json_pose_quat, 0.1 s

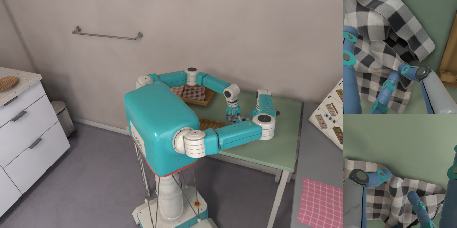R 556 -132 53, -2 2 -100, -100 2 2, 37, tips 0 -25 123, 93 0 111, 0 25 123, -96 0 109. L 467 -36 46, 5 -17 -98, -100 0 -5, 0, tips 0 6 123, 76 0 122, 0 -7 124, -75 0 122. Base. Camera -340 -948 1095, 31 72 -62, 88 -46 -9
{"right": {"position": [0.556, -0.132, 0.053], "rotation": [0.002, 0.700, -0.714, -0.013], "gripper": 0.037, "thumb": [0.000, -0.025, 0.123], "index": [0.093, 0.000, 0.111], "middle": [0.000, 0.025, 0.123], "ring": [-0.096, 0.000, 0.109]}, "left": {"position": [0.467, -0.036, 0.046], "rotation": [0.044, 0.703, -0.705, 0.077], "gripper": 0.000, "thumb": [0.000, 0.006, 0.123], "index": [0.076, 0.000, 0.122], "middle": [0.000, -0.007, 0.124], "ring": [-0.075, 0.000, 0.122]}, "base": [0.000, 0.000, 0.000]}

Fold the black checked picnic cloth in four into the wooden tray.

{"right": {"position": [0.557, -0.131, 0.053], "rotation": [-0.002, 0.722, -0.692, -0.015], "index": [0.096, 0.000, 0.108], "ring": [-0.097, 0.000, 0.109]}, "left": {"thumb": [0.000, -0.017, 0.107], "index": [0.075, 0.000, 0.122], "middle": [0.000, 0.025, 0.097]}}
